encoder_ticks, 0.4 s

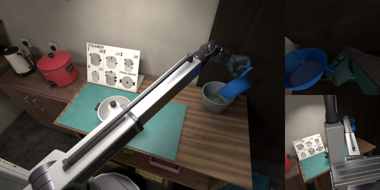R joints 10 101 322 -47 -60 9, 913 -303 322, -9 -66 -75, 91 -35 20, 1, tips 19 31 122, 16 62 122, 7 32 70, -8 28 64, -17 31 56. Torso joints 622. Base. Camera 189 -327 889, 46 45 -77, 64 -76 -7
2167,3201,322,1512,1367,2152,1,19,31,122,16,62,122,7,32,70,-8,28,64,-17,31,56,622,0,0,2048

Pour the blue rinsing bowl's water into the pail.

2119,3182,322,1380,1374,2143,0,21,64,105,22,30,109,7,32,70,-8,29,63,-16,31,57,622,0,0,2048
